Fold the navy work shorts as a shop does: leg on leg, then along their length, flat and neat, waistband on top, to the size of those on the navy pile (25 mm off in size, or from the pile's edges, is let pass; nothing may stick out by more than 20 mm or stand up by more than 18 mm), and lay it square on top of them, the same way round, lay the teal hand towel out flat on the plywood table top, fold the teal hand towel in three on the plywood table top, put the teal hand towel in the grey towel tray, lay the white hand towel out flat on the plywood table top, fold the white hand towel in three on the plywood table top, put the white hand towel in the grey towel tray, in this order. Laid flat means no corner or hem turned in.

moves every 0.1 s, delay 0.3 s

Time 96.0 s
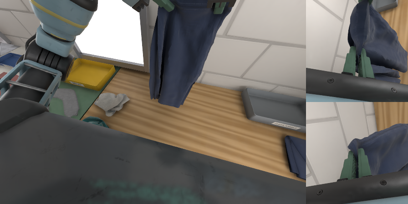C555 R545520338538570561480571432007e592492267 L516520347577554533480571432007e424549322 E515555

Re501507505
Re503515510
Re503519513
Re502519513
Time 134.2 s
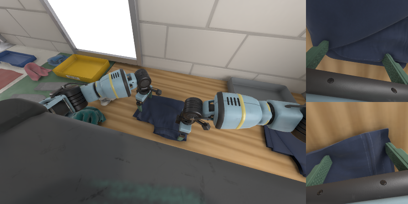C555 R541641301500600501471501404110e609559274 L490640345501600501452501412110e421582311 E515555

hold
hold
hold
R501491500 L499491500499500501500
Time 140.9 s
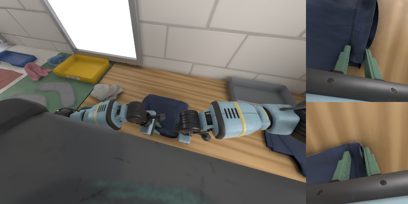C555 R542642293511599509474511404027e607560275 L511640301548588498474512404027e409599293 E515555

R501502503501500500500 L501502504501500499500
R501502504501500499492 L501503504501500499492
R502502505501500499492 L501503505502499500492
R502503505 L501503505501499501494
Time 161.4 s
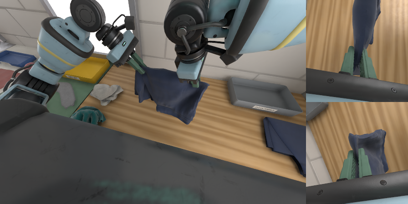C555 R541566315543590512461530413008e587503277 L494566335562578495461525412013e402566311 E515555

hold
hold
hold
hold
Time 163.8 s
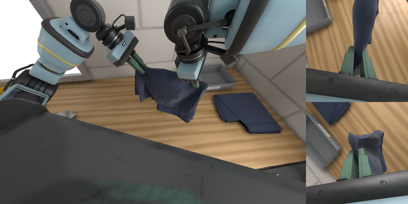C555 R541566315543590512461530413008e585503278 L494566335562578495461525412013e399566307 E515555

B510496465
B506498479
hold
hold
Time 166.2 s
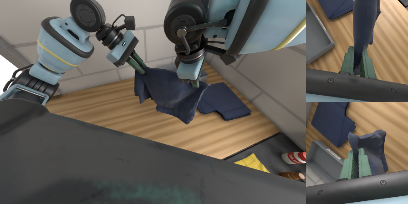C555 R541566315543589512461530413008e587503277 L494566335562578495461526412013e402566311 E515555

hold
hold
hold
hold
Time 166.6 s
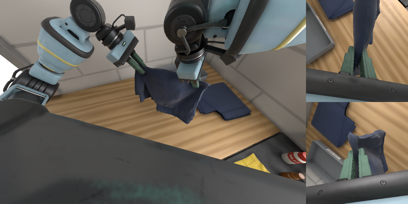C555 R541566315543589512461530413008e587503277 L494566335562578495461526412013e402566311 E515555

Le496493500
Le490484499
Le488479499
Le488479498
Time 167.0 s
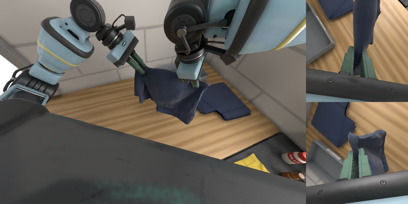C555 R541566315543589512461530413008e587503277 L494566335562578495461525412013e402566311 E515555

Le490480498
L500500500e491480498
R501500500 Le492481498
R508500502500499500500 L506500499500499500500
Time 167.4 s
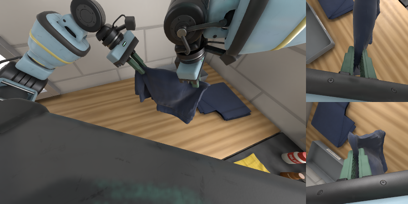C555 R541566315543589512461530413008e587503277 L494566335562578495461526412013e397558311 E515555

R516499503500498500500 L514499499499498500500
R526500505500496500500 L524500498498496500500
R534500507501495500500 L530499498499494499500e520497512
R537500507501494500500 L533499496499494499500e522496512
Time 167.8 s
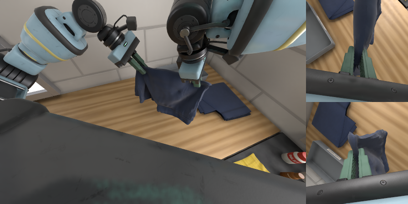C555 R543566315543589513462530412008e588503276 L496566335562578496462526411013e395551310 E515555

R536500505501494500500 L532499496499494499500
R535500505500494500500 L532499496499494499500
R535501505500494500500 L531501495498494499500
R535500505501494500500 L532500494498494499500
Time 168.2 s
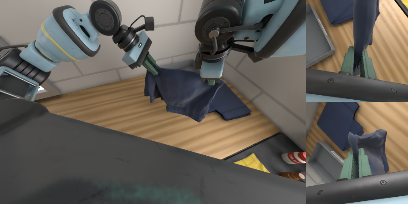C555 R557566318542589517470531410008e599505272 L509566334563578499469524408013e403551315 E515555

R534500503501494500500 L532500494499494500500
R534500503500495499500 L531499493499494499500
R534500503500494499500e521505481 L531500493498494499500
R533501503501494500500e521504479 L531501493498494499500e527495506
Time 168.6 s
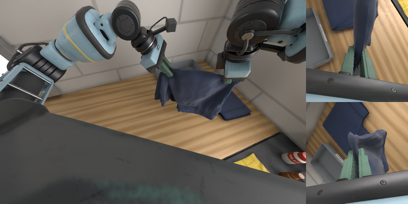C555 R572566320539589521478532408008e611507264 L523567332564577502478521405013e414551319 E515555

R533500502501494500500 L532500492499494499500
R533500501501494500500 L532499491499494499500
R532500501501494499500 L531500490498494499500
R532501501500494499500 L531500490498494499500
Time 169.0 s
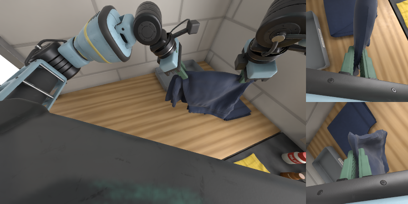C555 R586566321538589525486532406008e621510256 L536567328564577506486519403013e427549322 E515555

R531500500500494500500 L530500490499494499500
R532501499501494500500 L531500489499494499500
R532501498501493500500 L531501488499494499500
R531501498500493500500e512506478 L531501487499494499500
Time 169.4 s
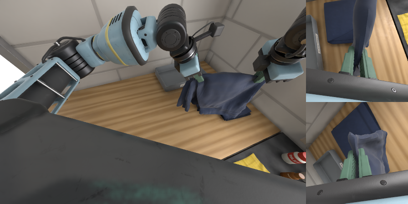C555 R598567322536589528494533406008e629513247 L548567325564576509494517402013e440548324 E515555

R530501498500494500500 L531501487499494499500
R530501497501494499500 L530501487499494499500
R531503496501494499500 L530502486498494499500e531495493
R530502495501494500500 L531501485498494498500
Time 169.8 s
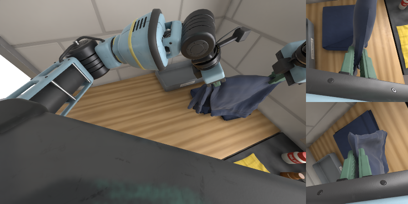C555 R614567321532589532504533406008e635518238 L564567319563576514504515401013e454547323 E515555

R530501494500493500500 L531501484499494498500
R530500494500493500500 L531501483499494499500
R529502494501494500500 L531501483499494499500
R528503494501494500500e504505482 L531502482499494499500
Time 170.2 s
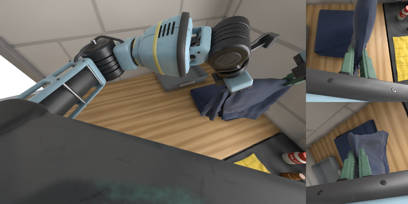C555 R627568319530588536512534407008e639522229 L577568313563576518513512402012e467545319 E515555

R528502493501494499500e504505483 L530502482499494499500
R522501494500495499500 L523501485499495499500
R516502495500496500500 L516502489499496499500e516493490
R508500498 L508500495e507492495
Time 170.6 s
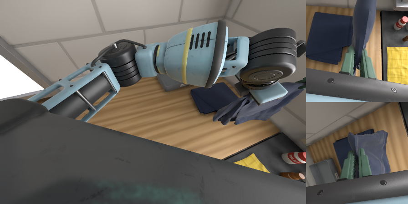C555 R638569317526588539520534408008e642526221 L589569306562575521521510403012e482544312 E515555

hold
hold
hold
L500500500
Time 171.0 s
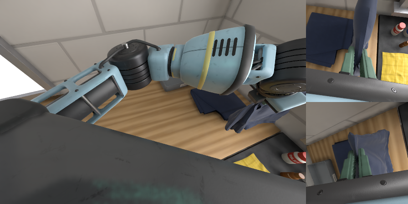C555 R645570315524588540525535410008e643529217 L597570302561575524527509404012e489542307 E515555

hold
hold
hold
hold
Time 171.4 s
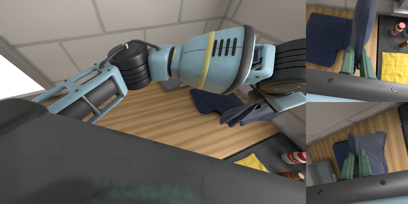C555 R645570315524588540525534409008e643528216 L597570302561575524527509404012e489542307 E515555

hold
hold
hold
hold
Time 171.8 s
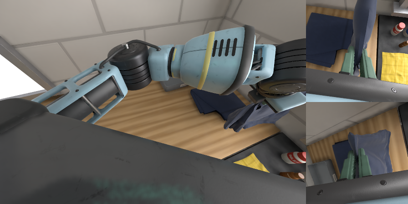C555 R645570315524588540525535409008e643528216 L597570302561575524527509404012e489542307 E515555

hold
hold
hold
hold
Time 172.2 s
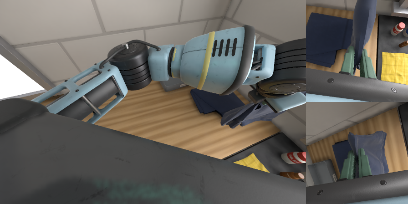C555 R645570315524588540525535409008e643528217 L597570302561575524527509404012e489542307 E515555

hold
hold
hold
hold
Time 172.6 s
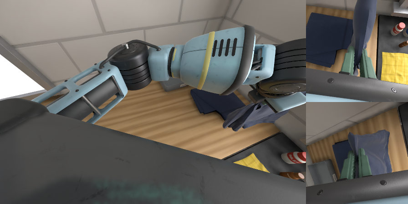C555 R645570315524588540525535409008e643528217 L597570302561575524527509404012e489542307 E515555

hold
hold
hold
hold
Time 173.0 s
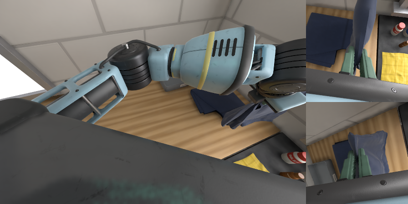C555 R645570315524588540525535409008e643528217 L597570302561575524527509404012e489542307 E515555

hold
hold
hold
hold
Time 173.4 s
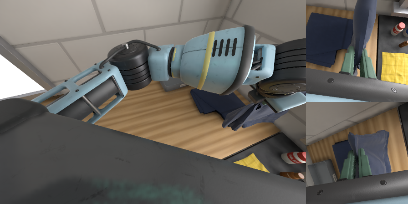C555 R645570315524588540525535409008e643528217 L597570302561575524527509404012e489542307 E515555

hold
hold
hold
hold
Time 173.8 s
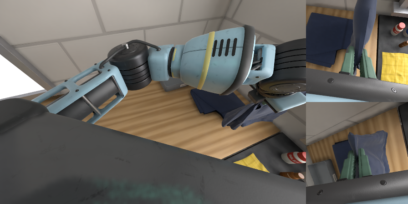C555 R645570315524588540525535409008e643528217 L597570302561575524527509404012e489542307 E515555

hold
hold
hold
hold
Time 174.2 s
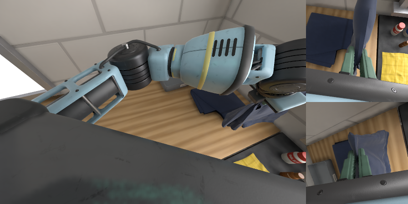C555 R645570315524588540525535409008e643528217 L597570302561575524527509404012e489542307 E515555

R500505501 L499505502
R499511503501500499500 L499511503501500500500
R499518506 L498517506
R499521508502500499500 L498520508501500500500
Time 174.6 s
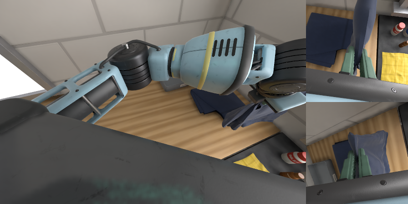C555 R645570315524588540525535410008e643528217 L597570302561575524527509404012e489542307 E515555

R499522510 L498522509502500500500
R498521510502500499500 L497521510502500500500
R498520511502500499500 L496520511502500500500
R497519512503500499500 L496519512503500500500
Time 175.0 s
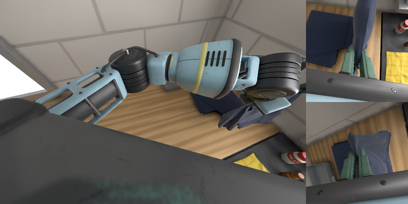C555 R645578318525587542525536410008e643530218 L596578305561575525527510404012e488546308 E515555

R496518514503500499500 L496518513503500500500
R496517515503500499500 L496517515503500501500e496504503
R496516516503500500500e497501515 L495517516504500501500
R496516517503501500500 L495515517504500500500
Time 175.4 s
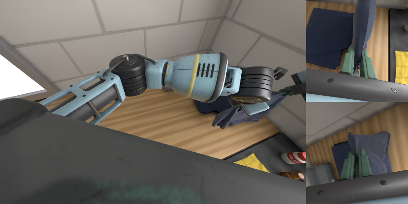C555 R644587323526586545525539411008e643532222 L595587310561574528526514405012e486551309 E515555

R495515518503501499500 L494515517504501500500
R495516519503500499500 L494515519504500501500
R495515519503500499500 L494516519503500501500
R495515519503501499500 L495516519503500500500
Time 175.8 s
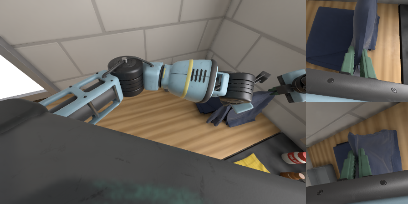C555 R641594330527584548524542413008e641532228 L593594317560573532526519405012e484553310 E515555

R495515520503500499500 L494515519504500500500
R495514520504500499500 L494514520504500501500
R495514519504501499500 L494514520504500501500
R495515519 L494515519503500500500
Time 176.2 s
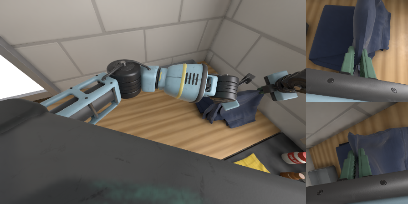C555 R639601338528582551524545414008e639535236 L591601325560572535526524406012e481556311 E515555

R495515519503500499500 L495515519503500500500e496504501
R495514519 L495515518
R496515518502500499500 L495515518502500501500
R495515518502501499500 L494516518
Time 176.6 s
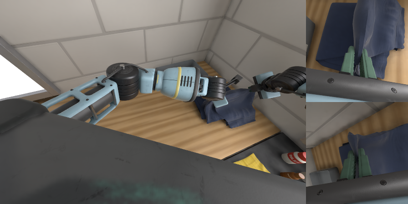C555 R637607347529579554523548416008e636538244 L588607333559571539526529408012e479559312 E515555

R495515518 L494515518
R495515519e486507520 L494515518
R496515519502500499500 L495515518501500500500
R496515518 L495515518
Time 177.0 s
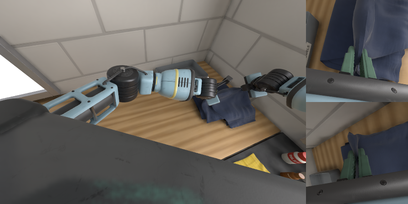C555 R634614355530577556523551417008e632542252 L586614341558571540525531408012e478562312 E515555

R495515518502501499500 L495515518501500501500
R495514519 L495514519
R495515519502500499500 L495514519
R495515520502500499500 L495514519501500500500
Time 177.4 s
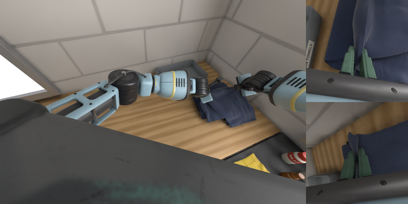C555 R632621362531576557523552418008e626546260 L584621349558571541525532409012e478565311 E515555

R495514519502501499500 L495514518
R495513519 L494514518501499501500
R496511515 L495511516
R498508511502500500500 L497508511
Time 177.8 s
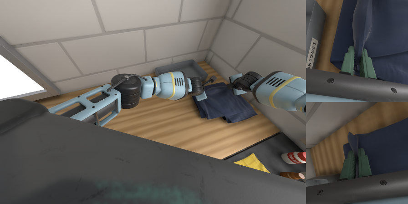C555 R630627371532575558523553419008e618552268 L582627357558571541525533409012e480568309 E515555

hold
R500502502 L499502502
hold
R500501501500500499500
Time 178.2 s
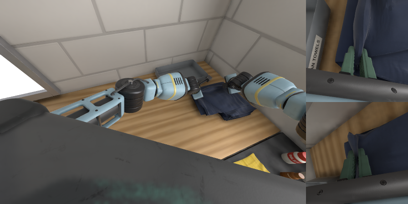C555 R629631376532574559522554419008e611558273 L580631362557571542525533409012e483570306 E515555

hold
hold
hold
hold
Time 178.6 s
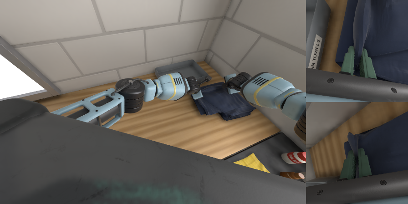C555 R628631376533574559523554419008e610558274 L580632363557571542525534409012e483570306 E515555

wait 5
R501499503501500501504 L500499503501500500500
R500497506502500501525 L499497505502500500521
R499495508503501500500 L499496507502500500500
R498494509503501500520 L498495509503501500529
R498494510504500500500 L499495509504501500500
R498495510505501501500 L498495510504500500500
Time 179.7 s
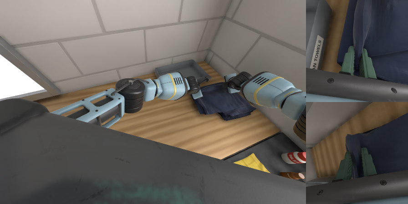C555 R628631377532573560522555420026e609558274 L580631364557570543525535410017e483570306 E515555

R498496511506501501500 L498496510505500500500
R497496511507501501500 L497496511506501501500
R497498509506500501500 L497498509505501501500
R498499506504500500500 L499498506503500500500
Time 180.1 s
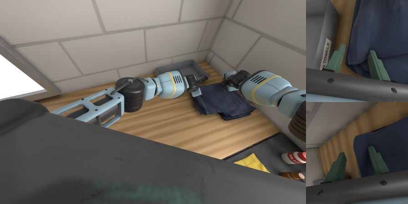C555 R628628381533570563521560423046e607559275 L579629368557568546525539411046e483569306 E515555

hold
R500500501501500500500 L500500501501500500500
hold
hold
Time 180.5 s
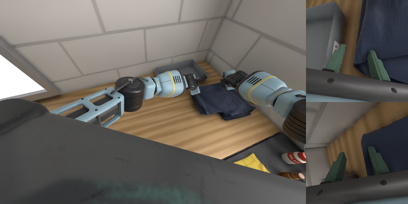C555 R627627385532565569520566428046e605560276 L578628371557565550524545414046e483569307 E515555

R501492497 L502492495e496492506
R502483493 L503483490
R504473489499500501500 L504473486
R504470485498499501500 L505470482500499501500
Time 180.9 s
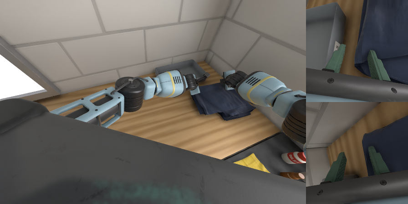C555 R627627385532565569520567428046e605560276 L578628372557565550524546414046e483569307 E515555

R504469485498499501500 L504470484
R503473484497499501500e519476486 L503473487500499501500
R502477485496498501500e515477487 L500479492498498502500
R502480485496497501497 L497484495496497503500
